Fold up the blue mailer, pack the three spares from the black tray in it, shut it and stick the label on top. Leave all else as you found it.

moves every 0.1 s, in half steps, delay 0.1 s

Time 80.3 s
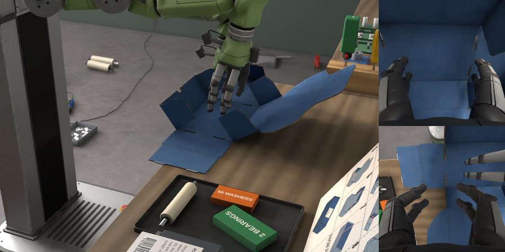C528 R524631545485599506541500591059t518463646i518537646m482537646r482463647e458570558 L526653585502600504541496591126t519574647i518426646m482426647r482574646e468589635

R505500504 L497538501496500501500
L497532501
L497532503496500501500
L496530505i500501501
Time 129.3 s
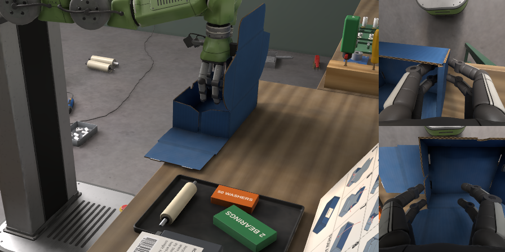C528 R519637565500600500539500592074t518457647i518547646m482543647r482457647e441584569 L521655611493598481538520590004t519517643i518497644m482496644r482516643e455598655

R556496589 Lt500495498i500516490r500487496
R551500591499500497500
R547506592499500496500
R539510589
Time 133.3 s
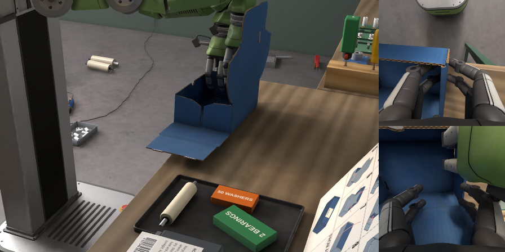C528 R535639594501600499541500591073t518456647i518544647m482544647r482456647e458576582 L521655611493598481538520590004t519518644i518498644m482497644r482517643e455598655

R498516499
R497518497
R494522494i500502500 L496504499
R494524494 L496506499
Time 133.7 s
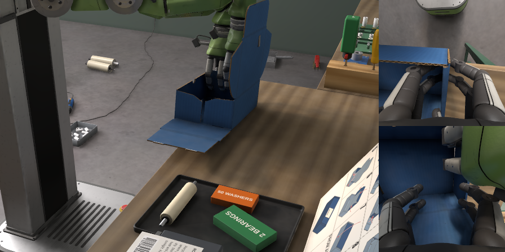C528 R535642594501600500541500591071t518456647i518543647m482543647r482456647e458578582 L521655611493598481538520590004t519518644i518498643m482498643r482517644e455598655

R494522492m500501500 L497508497
R494522494 L497510497
R496518494i500503499 L497512497
R496516494 L497514497
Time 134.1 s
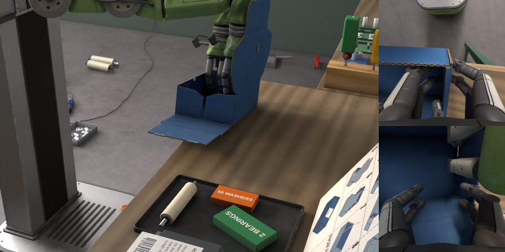C528 R534646593502600500541499591073t518456647i518544647m482544647r482456647e457580581 L521655611493598481538520590004t519519644i518499643m482498643r482518644e455598655

R499510497 Lt500493498i500513492m500514491r500485496
Ri500503500e497508501
hold
hold
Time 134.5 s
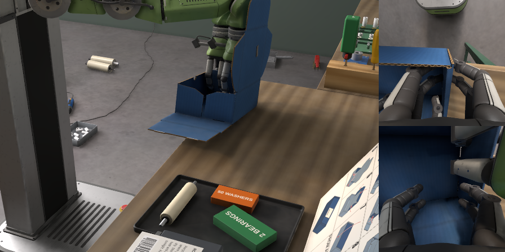C528 R534648592502600500540500591072t518456647i518544646m482544647r482456647e457581581 L521655611493598481538520590004t519519644i518499642m482499642r482518644e455598655

R494488492i500503500
R493476485 L495510496
R494460485i500501500 L493508496
R498452495i500499500 L494506494
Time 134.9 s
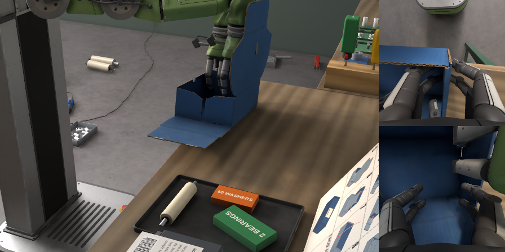C528 R533645591502600500541500591075t518456647i518546646m482544647r482456647e456581580 L521655611493598481538520590004t519519644i518499642m482498642r482518644e455598655

R501458504i500498500 L494506492
R502472511 L492504491
R506488515 L494504494
R506496513 L494504494
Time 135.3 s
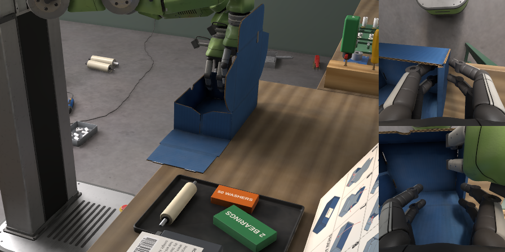C528 R534637592502600499541500591073t518456647i518545646m482544647r482456647e456577581 L520655610493598481537520591004t519518644i518498643m482497643r482517644e455598654

R502502507
hold
hold
hold
R499504497
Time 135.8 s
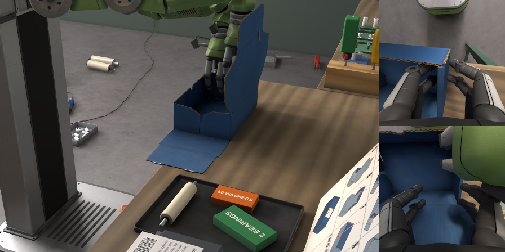C528 R534638593501600499541500591073t518456647i518545646m482544647r482456647e457577582 L520655609493598481538520590004t519518644i518498643m482497643r482517644e455598654

R499510497
R499514497500498500500
R499514497
R497516497
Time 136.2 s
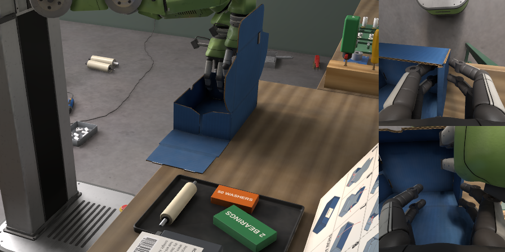C528 R535640593501600499540500592073t518456647i518545646m482544647r482456647e457577581 L520655609493598481538520590004t519518644i518498643m482497643r482517644e455598654

R495520496
hold
R495516496i500498501
Rm500498500
